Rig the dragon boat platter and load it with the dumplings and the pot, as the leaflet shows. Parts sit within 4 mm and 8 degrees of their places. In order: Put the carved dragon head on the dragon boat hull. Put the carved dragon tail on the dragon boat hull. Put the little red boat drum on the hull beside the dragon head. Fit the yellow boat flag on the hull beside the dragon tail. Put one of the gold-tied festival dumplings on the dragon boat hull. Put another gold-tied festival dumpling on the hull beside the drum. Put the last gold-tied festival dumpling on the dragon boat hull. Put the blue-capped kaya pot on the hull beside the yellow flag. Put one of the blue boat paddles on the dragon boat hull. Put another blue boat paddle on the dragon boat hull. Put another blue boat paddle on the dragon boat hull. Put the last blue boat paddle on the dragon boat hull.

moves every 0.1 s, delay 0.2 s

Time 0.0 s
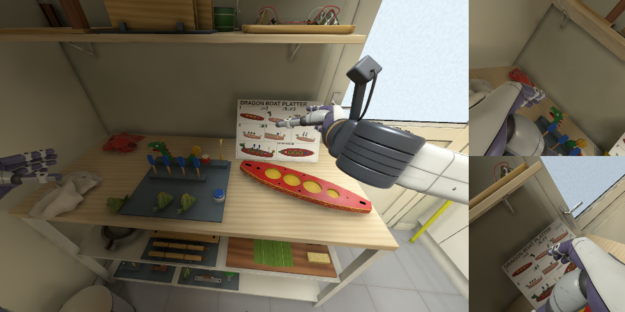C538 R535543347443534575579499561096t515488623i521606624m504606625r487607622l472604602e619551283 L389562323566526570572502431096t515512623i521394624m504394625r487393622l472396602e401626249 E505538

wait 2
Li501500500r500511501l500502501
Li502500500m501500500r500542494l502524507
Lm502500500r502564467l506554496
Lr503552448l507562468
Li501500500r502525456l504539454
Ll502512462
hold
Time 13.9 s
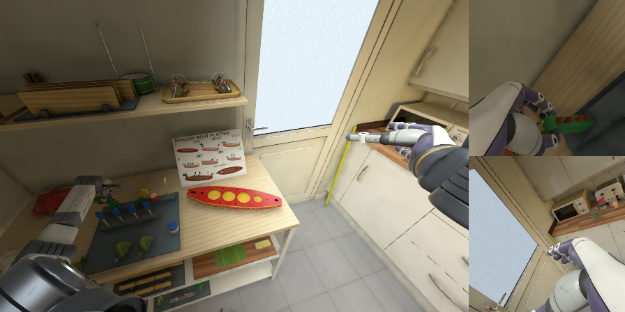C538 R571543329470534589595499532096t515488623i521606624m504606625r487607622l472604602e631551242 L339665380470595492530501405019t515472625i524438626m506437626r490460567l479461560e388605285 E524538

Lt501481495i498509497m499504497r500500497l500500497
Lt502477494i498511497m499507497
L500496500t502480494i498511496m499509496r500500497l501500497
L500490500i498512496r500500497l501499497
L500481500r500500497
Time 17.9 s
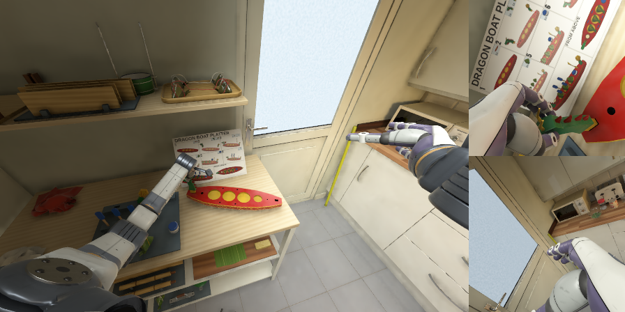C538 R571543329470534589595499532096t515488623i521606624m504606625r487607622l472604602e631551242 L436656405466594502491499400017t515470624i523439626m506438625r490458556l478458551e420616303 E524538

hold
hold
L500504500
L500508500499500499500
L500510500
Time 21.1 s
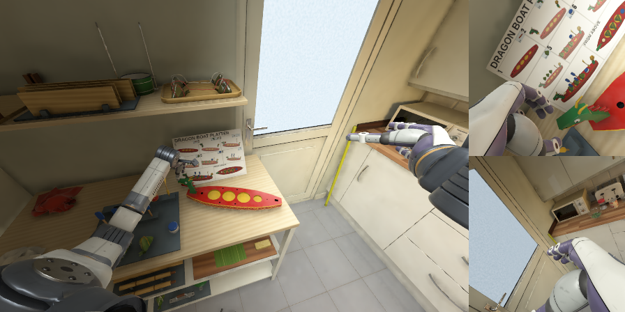C538 R571543329470533589595499532096t515488623i521606624m504606625r487607622l472604602e631551242 L423644399487599498501498400037t515479625i523427626m506427625r490460566l479460559e408615297 E524538

L454485482501491483500
L454482482502491483500
L453480482502492482500
L453477481503492483500
L455475482503492483500
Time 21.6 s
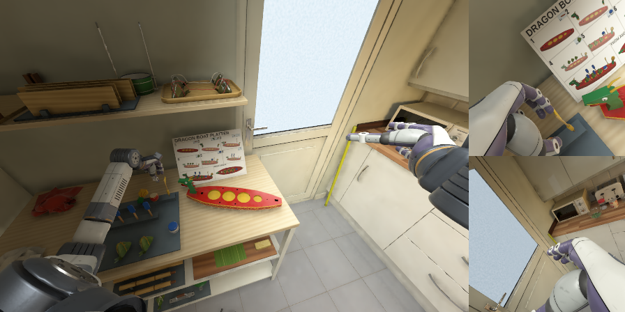C538 R571543329470533589595499532096t515488623i521606624m504606625r487607622l472604602e631551242 L399636389521598502516499401037t515479625i523427626m506427625r490460566l478461559e398614286 E524538

L459476484503492485500
L464478486503494487500
L472482489502495490500
L479486491502496492500
L487493495501498495500
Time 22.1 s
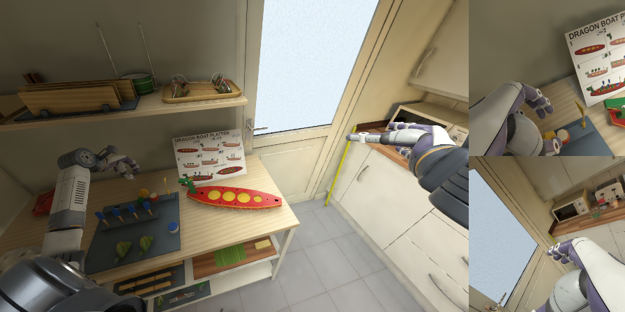C538 R571543329470533589595499532096t515488623i521606624m504606625r487607622l472604602e631551242 L382625382542590511526500403037t515479625i523427626m506427625r490460566l478461559e393612281 E524538

hold
hold
L501500500
hold
R500501500 L500501500
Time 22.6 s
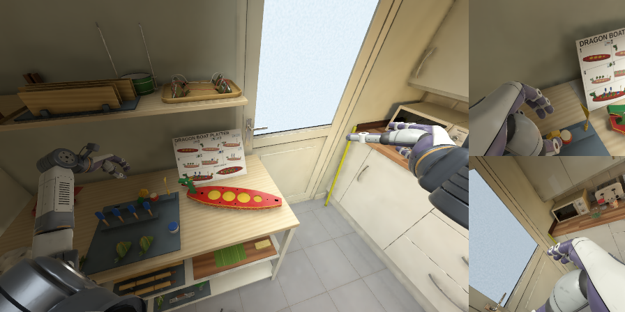C538 R571543329470534589595499532096t515488623i521606624m504606625r487607622l472604602e631551242 L378623380547587513528499404037t515479625i523427626m506427625r490460566l478461559e393611281 E524538

R500506500e500506500 L500506500e499506499
R500514500e500514500 L500514500e499514499
R500522500e500522500 L500522500e499521499
R500527500e500526500 L500527501e501525499
R500529500e500527499 L500529500e501526499
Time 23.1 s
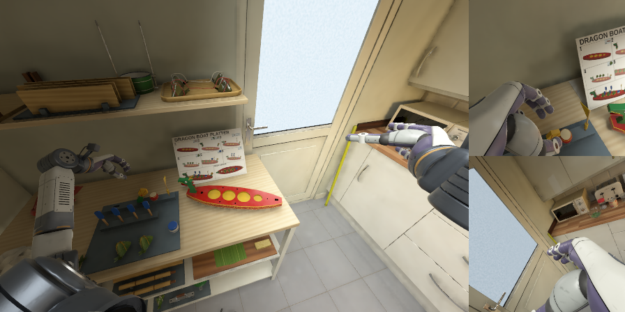C538 R571543329470534589595499532096t515488623i521606624m504606625r487607622l472604602e631552242 L378623380546588513529499404037t515479625i523427626m506427625r490460566l478461559e392611281 E524538

R500528500e500526499 L500528500e501526499
R500526500e500525500 L500525500e501525499
R500523500e500524500 L500523500e500524500
R500524500e500524500 L500524500e500524499
R500523500e500523500 L500523500e500524499
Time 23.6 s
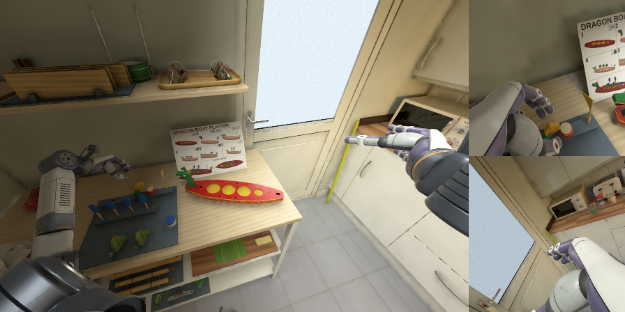C538 R571545329470534589595499532096t515488623i521606624m504606625r487607622l472604602e631554241 L378624380546588513528499404037t515479625i523427626m506427625r490460566l478461559e393613281 E524538

R500524500e500524500 L500524500e500524500
R500521500e500523501 L500522500e500523500
R500517500e499520501 L500517500e499521501
R500510500e499512501 L500509500e499514501
hold
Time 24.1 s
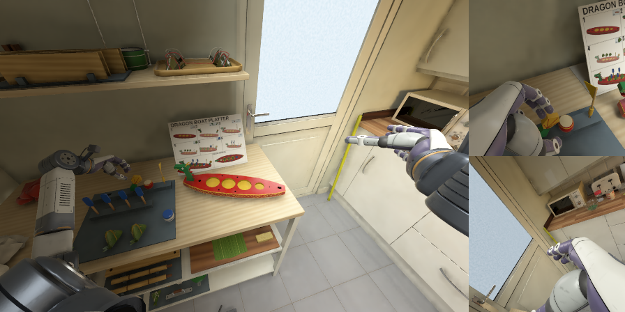C538 R571544329470534589595499532096t515488623i521606624m504606625r487607622l472604602e631553242 L378624380546588513529499404037t515479625i523427626m506427625r490460566l478461559e392613281 E524538

hold
hold
hold
hold
L498501505
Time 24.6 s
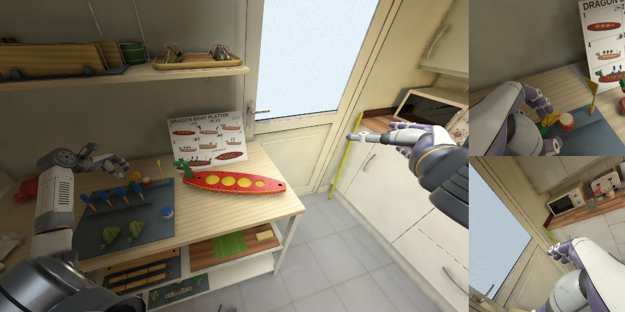C538 R571543329470533589595499532096t515488623i521606624m504606625r487607622l472604602e631551242 L378622380546588513529499404037t515479625i523427626m506427625r490460566l478461559e392611281 E524538

L495501510
L491501516
L490502520
L491506521
L494511519
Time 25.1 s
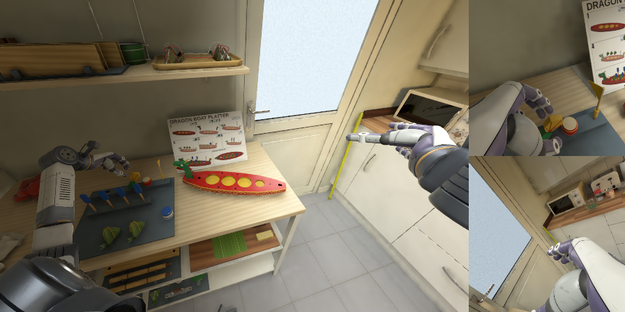C538 R571543329470534589595499532096t515488623i521606624m504606625r487607622l472604602e631551242 L375623386547588513528499404037t515479625i523427626m506427625r490460566l478461559e391608286 E524538

L497514512
L501513506
L502509501
hold
hold
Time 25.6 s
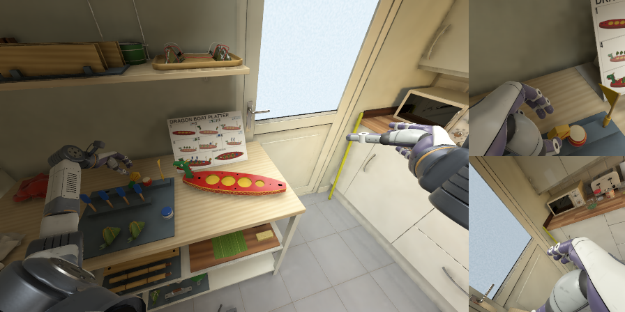C538 R571543329470534589595499532096t515488623i521606624m504606625r487607622l472604602e631551242 L374628391547588513528499404037t515479625i523427626m506427625r490460566l478461559e392606290 E524538

hold
L501506501500499500500t500498500i500502500
L503512501501499501500t500492498i500505499m500503499r500500499l501499499
L505519501t500497500i500502500m500501500r500499500l501500500
L506522501t500492498i500504499m500504499r500500499l500500499
L505521502500499500500t500501501i500502500m500503501r500500501l500500501
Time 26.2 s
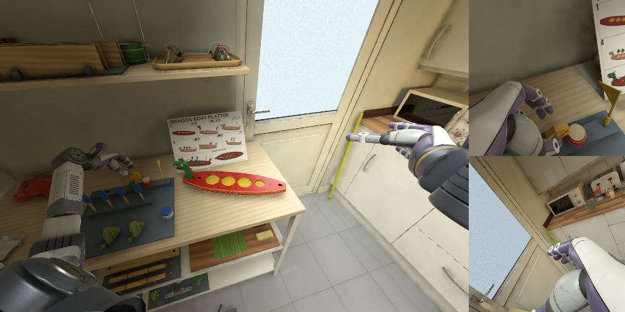C538 R571543329470534589595499532096t515488623i521606624m504606625r487607622l472604602e631551242 L375632391546588514529500404029t515474624i523431625m506429625r490460566l479461559e394608289 E524538

L504516502t500496500i500503500m500502500r500500499l500499500
L502509501t500503501i500500501m500501501r500500501l500500501
hold
Li500499500
Lt500501500
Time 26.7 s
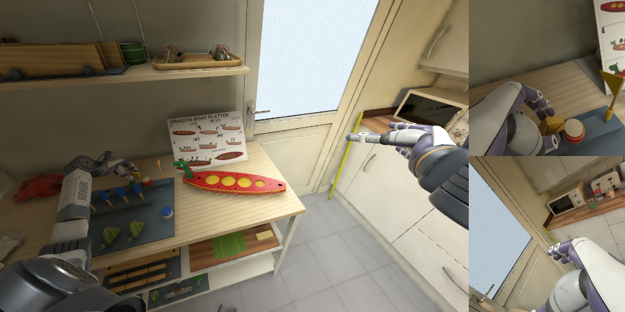C538 R571543329470534589595499532096t515488623i521606624m504606625r487607622l472604602e631551242 L376639392545588515530500405026t515472624i523432626m506432625r490460566l479461559e396610289 E524538

hold
Lt500495500i500505500m500505500
hold
Li500505500m500506500
Lt500496500i500506500m500506500
Lt500496500i500506500m500506500
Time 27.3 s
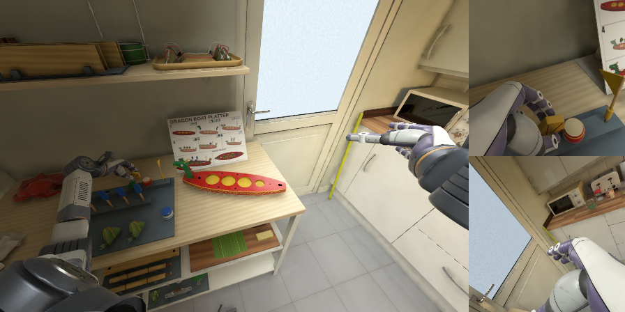C538 R571543329470534589595499532096t515488623i521606624m504606625r487607622l472604602e631551242 L376639392545588515530500405019t515470624i523436626m506436626r490460566l478461560e396610289 E524538

Lt500496500i500506500m500506500
Lt500496500i500506500m500506500
Lt500501500i500506500m500501500
Lt500495499i500502499m500502499r500500499
Lt501488496i499504498m500504497r500500497l501499498
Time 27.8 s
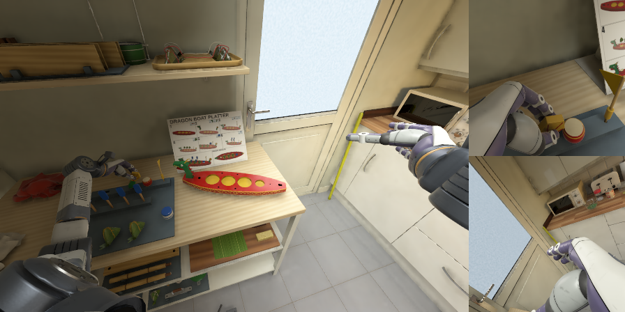C538 R571543329470534589595499532096t515488623i521606624m504606625r487607622l472604602e631551242 L376639392545588515530500405009t515468625i524443626m506443626r490460566l478461560e396610289 E524538

Lt502482494i498505497m500507496
Li498507497r500500497l501500497
L500496500t501484495i498509497m499509496r500500497l501500498
L500490500m499509496r500500497l500500498
L500480500r500500497l500500498
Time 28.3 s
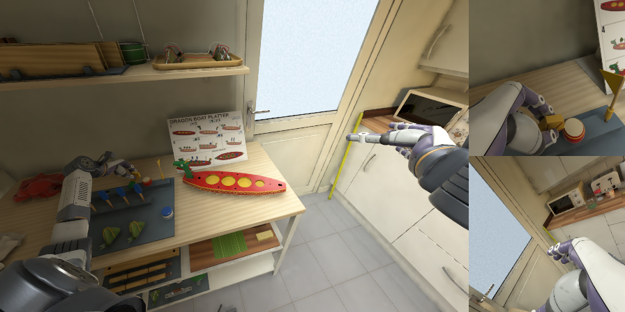C538 R571543329470534589595499532096t515488623i521606624m504606625r487607622l472604602e631551242 L376639392545588515530500405007t515466624i523443626m506443625r490460563l479461557e396610289 E524538

L501471500i499508497r500500497l500500498
L508464500500501500500
L521460500m500508497r500499497l500499498
R500500500 L536463500500503499500
L549470500500503499500
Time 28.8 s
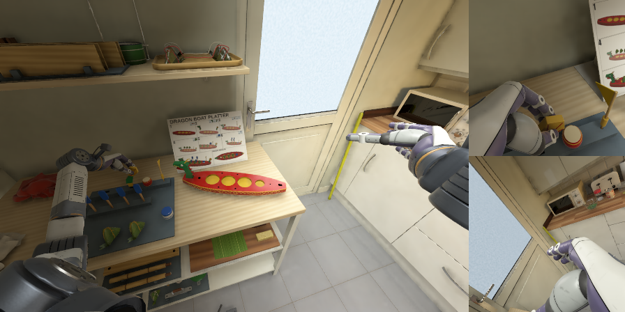C538 R571543329470534589595499532096t515488623i521606624m504606625r487607622l472604602e631551242 L378627392545588514530500404007t515466624i524444626m506444625r490460559l479460554e394608289 E524538

L556479500500504499500m499508496r500499499l500499498
L559485500500504499500
L560490500500504499500
L562493499500504499500t502483494r499499499
L562494499500504499500
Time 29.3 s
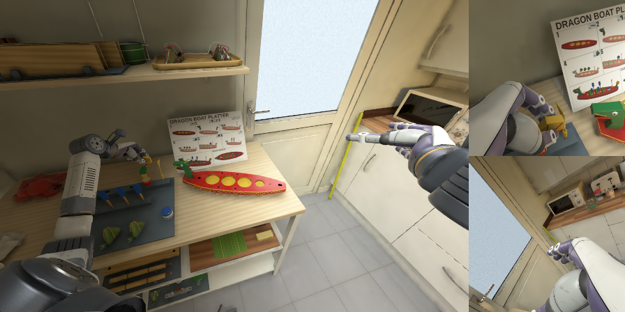C538 R571543329470534589595499532096t515488623i521606624m504606625r487607622l472604602e631551242 L403614392547588512524500403007t515466624i524444626m506444626r490459557l478459551e398611291 E524538

L562494500501504499500
L561496500501504499500
L561497500500504499500
L561497500500504499500
L562497500500504499500
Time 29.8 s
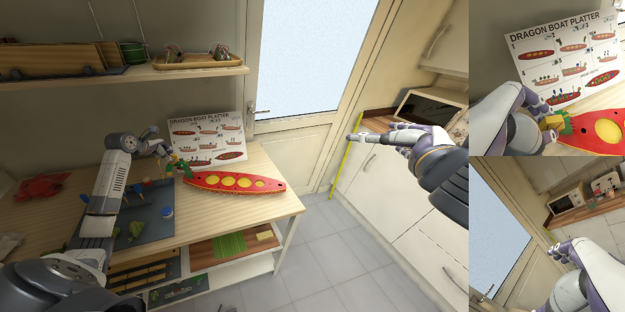C538 R571543329470534589595499532096t515488623i521606624m504606625r487607622l472604602e631551242 L437612392548587509518501402007t515466624i524444626m506444626r490458556l478459551e407615295 E524538

L561499500500504499500
L562500500501504499500
L561501500501504499500
L562502499501504499500
L561503500500504500500
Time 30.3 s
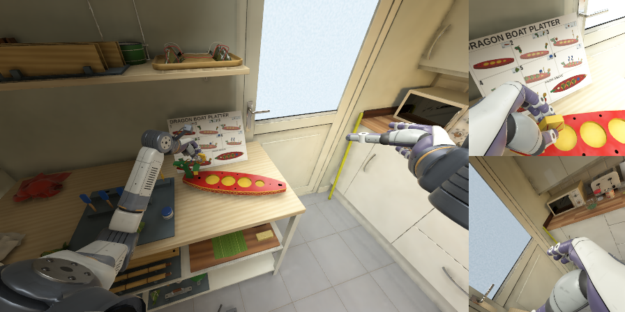C538 R571543329470534589595499532096t515488623i521606624m504606625r487607622l472604602e631551242 L464611393550586507512501401007t515466624i524444626m506444626r490458556l478459551e420618302 E524538

L562504500500504500500
L561504500500504499500
L562505499500504499500
L560506499501503499500
L561507500501503499500
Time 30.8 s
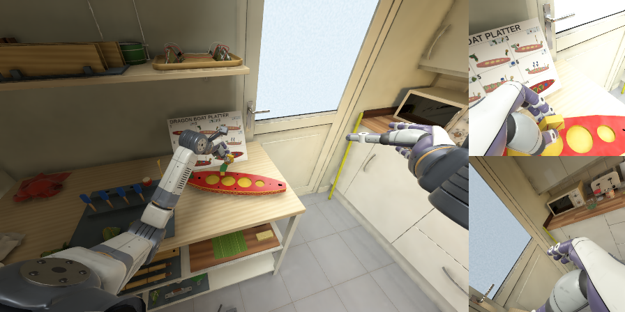C538 R571543329470534589595499532096t515488623i521606624m504606625r487607622l472604602e630551242 L495613393551586504505501400007t515466624i524444626m506444626r490458556l478459551e437618307 E524538

L561508500501504499500
L561508500500504500500e533491509
L561508499500504500500e526487512
L561507500500503499500e520482517
L559508499501503499500e516478520
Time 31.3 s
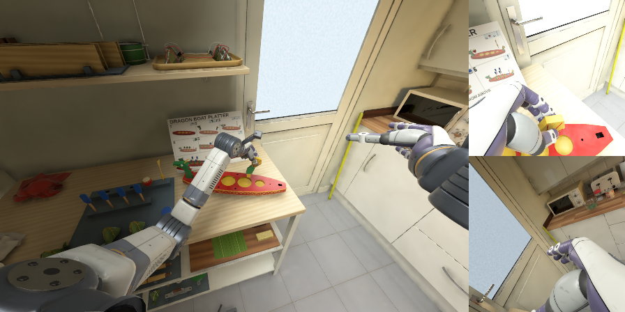C538 R571543329470534589595499532096t515488623i521606624m504606625r487607622l472604602e630551242 L528617393552586500498502400007t515466624i524444626m506444626r490458556l478459551e454615312 E524538

L557508500501503499500e516475520
L549511500500503499500e521479513
L541514500500503499500e525487505
L527517500
L514517500
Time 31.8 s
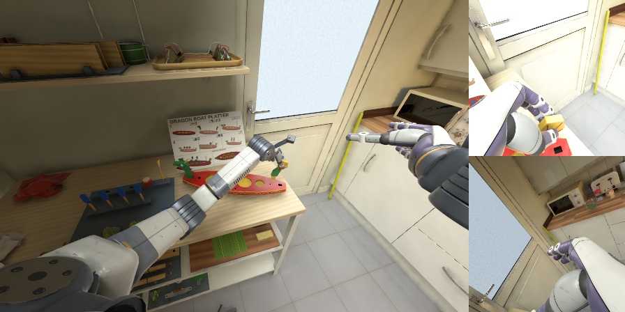C538 R571543329470534589595499532096t515488623i521606624m504606625r487607622l472604602e630551242 L554622393552585498492502400007t515466624i524444626m506444626r490458556l478459551e464605319 E524538

L504514500
hold
Li498509496r500499499
hold
hold
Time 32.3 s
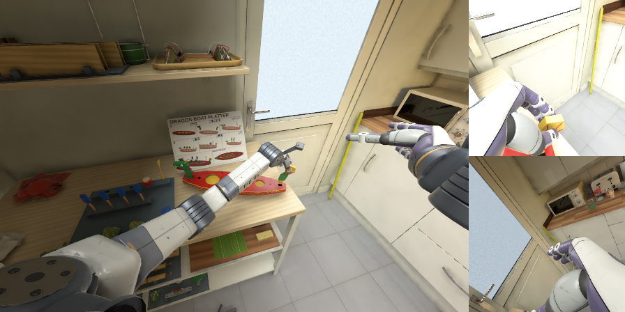C538 R571543329470534589595499532096t515488623i521606624m504606625r487607622l472604602e631551242 L558627393553585498492502400007t515466624i524444626m506444626r490458556l478459551e468606318 E524538

L500501499
L500503498
L500505498501500501500
L500506498
L500507499
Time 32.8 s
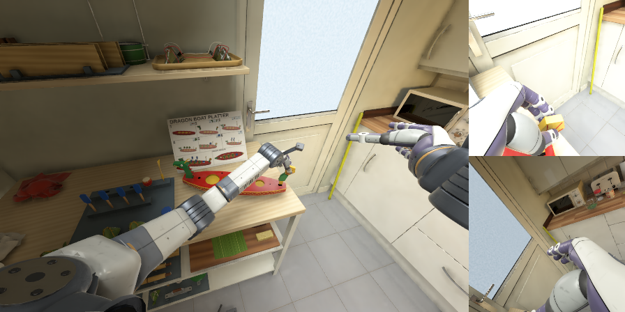C538 R571543329470534589595499532096t515488623i521606624m504606625r487607622l472604602e631551242 L558628393553585498492502400007t515466624i524444625m506444626r490457556l478459551e467606317 E524538

L500507499
L500505500
hold
hold
hold
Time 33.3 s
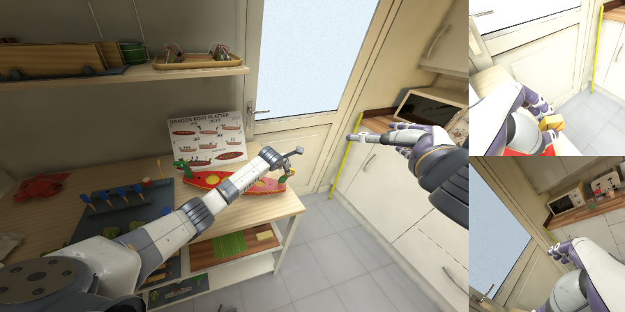C538 R571543329470534589595499532096t515488623i521606624m504606625r487607622l472604602e631551242 L558631392552585498492503400007t515466624i524444625m506444626r490457556l478459551e467607317 E524538

L500504500499502501500
L500507500499503501500
L500510500
L500510500500502500500
L500508499
L500506499
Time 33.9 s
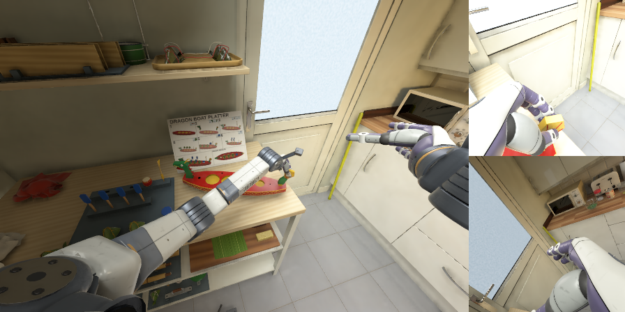C538 R571543329470534589595499532096t515488623i521606624m504606625r487607622l472604602e631551242 L558634392551586496489502401007t515466624i524444625m506444626r490457556l478459551e467607317 E524538

hold
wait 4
L500501501
hold
hold
L499501500
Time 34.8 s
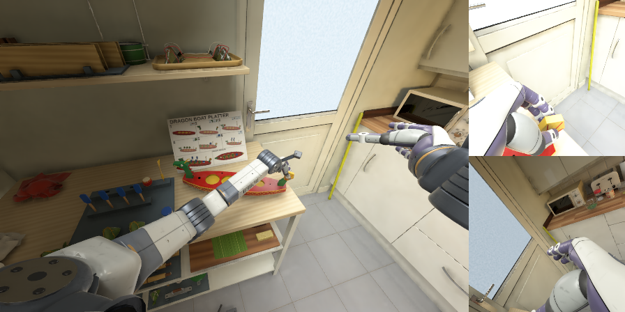C538 R571543329470534589595499532096t515488623i521606624m504606625r487607622l472604602e631551242 L558636392551586496488502401007t516466624i524444625m506444626r490457556l478459551e467607317 E524538

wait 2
Lt501492498i499505499m500504499
L500500500t499500500i500501500m500501500
Lt500502500i500498500m500498500
Lt500504500i500496500m500496500
Lt500508499i501490499m500489499r500501502l500501501
Li500491500r501503503l501503503
Lt499503500m500494500r500502506l501502505
Lr500501504
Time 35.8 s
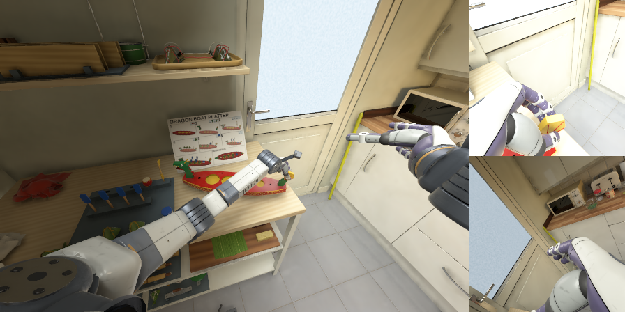C538 R571543329470534589595499532096t515488623i521606624m504606625r487607622l472604602e631551242 L558636392551586496488502401026t516474624i524434625m506433625r490459558l478461553e467607316 E524538

Lr500500503
L501499500t500499500r500500502l500500502
Lr500500502
L500499500r500500502l500500502
Lr500500502
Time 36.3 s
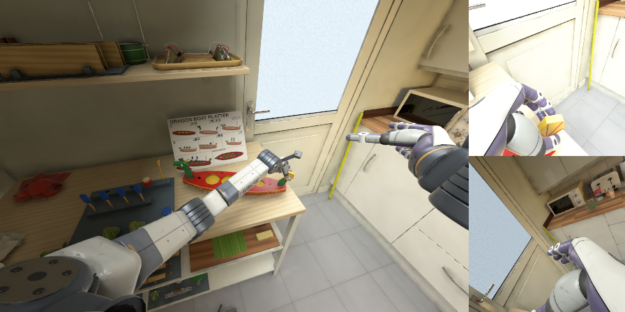C538 R571543329470534589595499532096t515488623i521606624m504606625r487607622l472604602e631551242 L558635392551586496488502401026t515473624i524433626m506433626r490460564l478461558e467607316 E524538

Lr500500502l500500502
L500500500r500500502
L500496500t500512500i500488500m500488499
L498490500t500515500i500485500m500485499
L496480501l501500500
L493471501500500501500t500507500
L484467501500502503500
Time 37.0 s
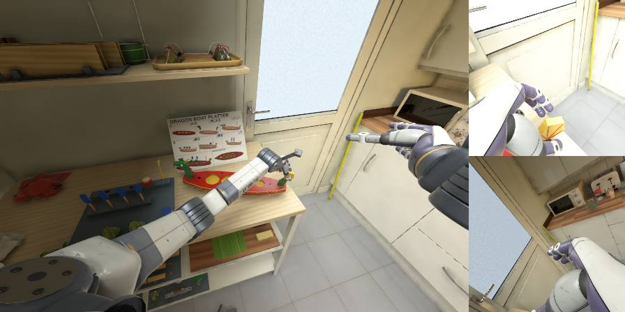C538 R571543329470534589595499532096t515488623i521606624m504606625r487607622l472604602e630551242 L557632392551586496488502401052t515486624i524420626m506420625r490460566l478461559e467607317 E524538

L469469501501504505500
L455477501501506508500e464494512
L446485501501508509500
L443492501502509511500
L441497501502510511500
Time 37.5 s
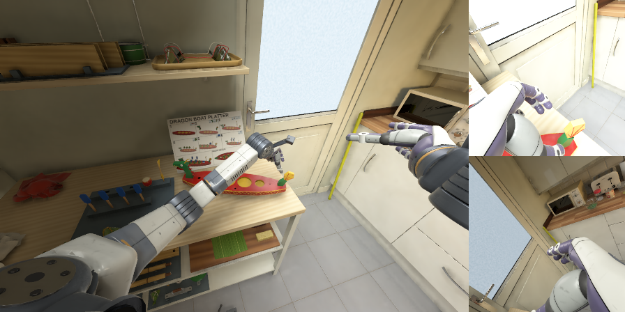C538 R571543329470533589595499532096t515488623i521606624m504606625r487607622l472604602e631551242 L541619392542590494481502402056t515489624i524418626m506418625r490460566l479461559e454604322 E524538

L442498500502510511500
L442499500503510511500
L442499500503509511500
L442499501504509511500
L442497500504509511500
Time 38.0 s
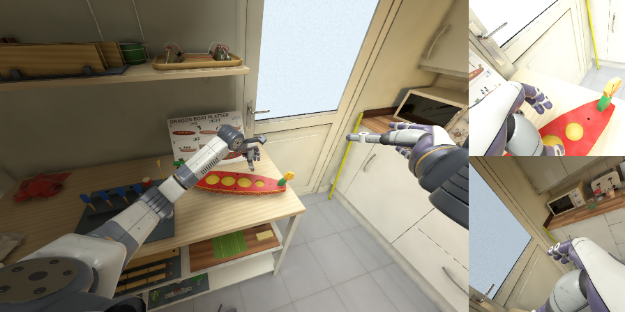C538 R571543329470533589595499532096t515488623i521606624m504606625r487607622l472604602e631551242 L509618392522597494464502407056t515489624i524418626m506418625r490460566l479461559e433602322 E524538

L442497500504510511500
L442495500504510510500
L442495500505509510500
L442494499505509510500
L442493499506509510500
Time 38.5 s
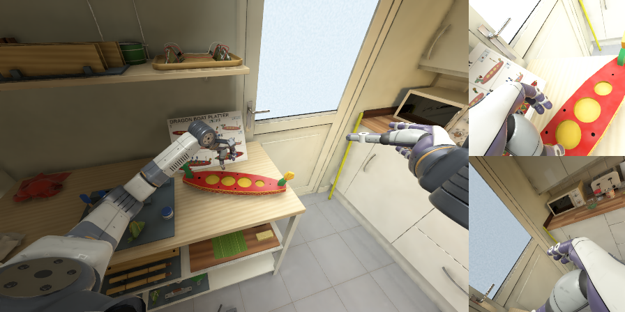C538 R571543329470533589595499532096t515488623i521606624m504606625r487607622l472604602e631551242 L482616392505600499450501413056t515489624i524418626m506418625r490460566l479461559e411596318 E524538

L442492500506509509500
L442491500506509509500e458475481
L441490499506509509500
L442489499507509509500
L443489499507509508500
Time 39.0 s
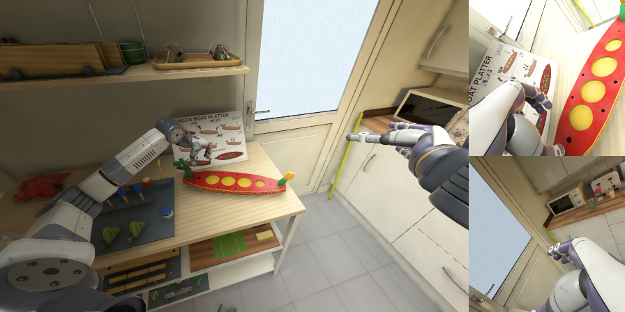C538 R571543329470534589595499532096t515488623i521606624m504606625r487607622l472604602e631551242 L453612391489599510437501422056t515489624i524418626m506418625r490460566l479461559e391585308 E524538

L442488499507509508500
L443489499507509508500
L446490499507508507500
L449492499507509507500
L447494499508509507500e488408479
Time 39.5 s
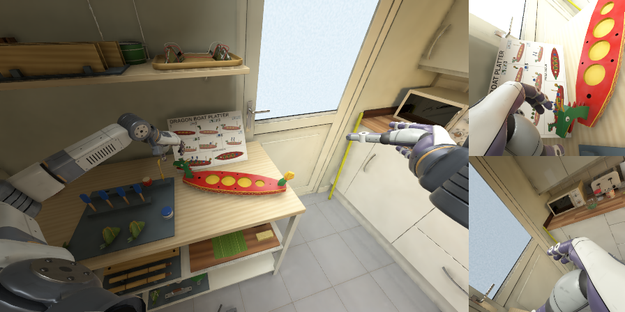C538 R571543329470533589595499532096t515488623i521606624m504606625r487607622l472604602e631551242 L425607391478595524426500433056t515489624i524418626m506418625r490460566l479461559e374565295 E524538

L444497499509509507500e496425481
L440505500509508506500
L445517500508508505500
L455534501507506504500
L468547502505504503500
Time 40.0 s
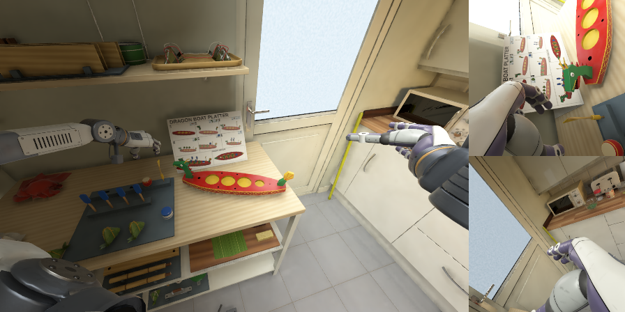C538 R571543329470533589595499532096t515488623i521606624m504606625r487607622l472604602e630551242 L397607391473587540417500445056t515489624i524418626m506418625r490460566l479461559e370538286 E524538

L484555502
L495553502501501502500
L500547501
L500540500
L499529500
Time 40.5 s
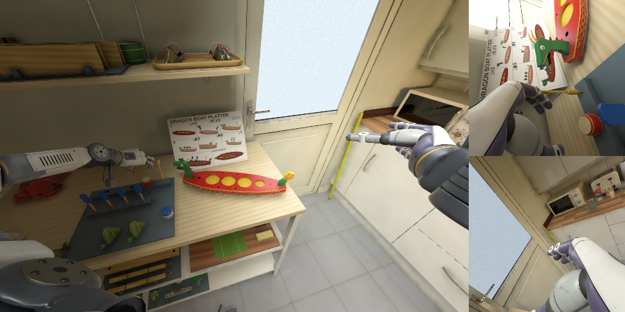C538 R571543329470534589595499532096t515488623i521606624m504606625r487607622l472604602e630551242 L389633392472584545415499448056t515489624i524418626m506418625r490460566l479461559e370550289 E524538

L499521500
hold
L500504500
hold
hold
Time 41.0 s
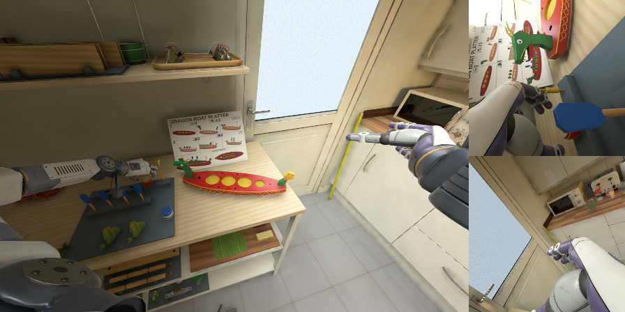C538 R571543329470534589595499532096t515488623i521606624m504606625r487607622l472604602e631551242 L389640392471584546415499448056t515489624i524418626m506418625r490460566l479461559e371555291 E524538

L500505501
L499512502499501499500
L498520504
L497522505
L498521505
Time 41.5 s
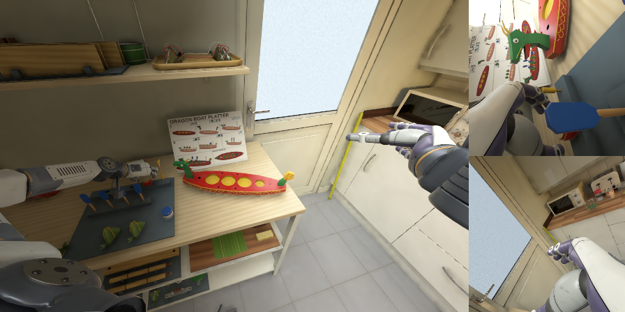C538 R571543329470534589595499532096t515488623i521606624m504606625r487607622l472604602e631551242 L388644393472585545414500448056t515489624i524418626m506418625r490460566l479461559e372559293 E524538

L497515504
L498508502
hold
hold
Lt500493500i500505500m500505501
